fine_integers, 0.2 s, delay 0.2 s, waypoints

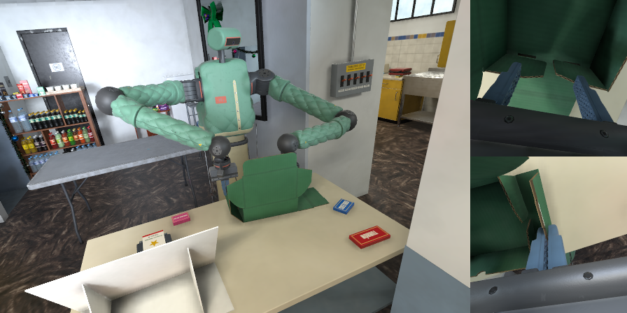R 729 -117 122, 0 1 -100, 4 -100 -1, 2. L 711 166 84, 1 0 -100, -100 0 -1, 71. Base. Camera 1653 -168 676, -91 10 -39, 15 98 -10
72883,-11662,12202,-31268,-686,5,217,71143,16617,8396,-22148,22183,-47,7109,0,0,0

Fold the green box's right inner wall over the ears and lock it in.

72731,-5177,13397,-34691,-893,-153,0,71011,17063,7023,-22262,22338,98,7412,-11,-15,-10
